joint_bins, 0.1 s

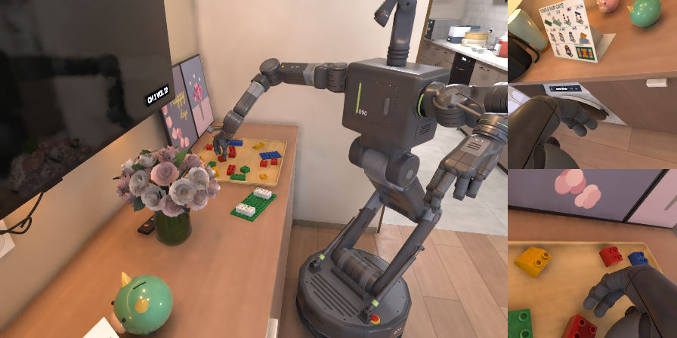R joints 86 75 -117 93 -130 76 -55, 384 -569 41, 0 0 -100, 0 -100 0, 44, tips 15 18 125, 24 76 125, 6 76 126, -10 40 66, -22 39 60. L joints 56 103 -38 124 90 -66 28, 359 418 328, 0 0 -100, -100 0 0, 77, tips 15 0 124, 24 -93 126, 6 -93 125, -10 -40 66, -21 -39 60. Torso joints 298. Base. Camera 983 671 692, -47 -75 -47, -84 54 0

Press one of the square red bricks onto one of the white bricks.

126 126 128 126 128 126 129 88 128 128 128 128 128 128 128 128 128 128 128 128 128 128 128 128 128 128 128 128 128 128 205 128 128 128 128 128 128 128 128 128 128 128 128 128 128 128 128 128 128 128
